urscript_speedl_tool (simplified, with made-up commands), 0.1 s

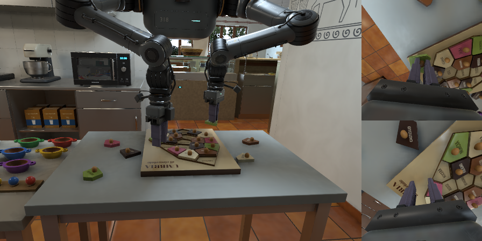R -62 279 685, 0 100 0, 39 1 92, 33. L 147 264 915, 0 100 0, -51 0 -86, 14. Base. Camera 349, 1 29 96, 100 -3 0

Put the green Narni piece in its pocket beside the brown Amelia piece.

right: speedl(in_tool([0.181, -0.034, -0.001, 0.00, 0.00, 0.00]), a=5)
right: rq_move(166)
left: speedl(in_tool([-0.186, 0.174, 0.002, 0.00, 0.01, 0.53]), a=5)
left: rq_move(226)
set_base([0.000, 0.000, 0.00])
